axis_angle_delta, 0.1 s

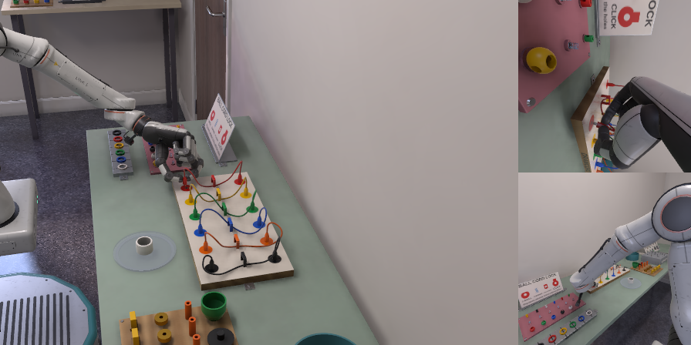R 620 -111 49, 10 -81 -57, 100 8 5, 0, tips 25 52 155, 26 78 157, 10 65 88, -14 61 79, -31 59 72. Base. Camera 387 -1562 1002, 25 81 -53, 96 -27 4

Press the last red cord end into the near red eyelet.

position: 0.0 -0.1 -0.3; gripper: 0.0; thumb: 0.1 0.7 -0.3; index: 0.1 -0.6 -0.3; middle: 0.0 0.0 0.0; ring: -0.1 0.0 0.0; little: 0.1 0.0 0.0
base: 0.0 0.0 0.0
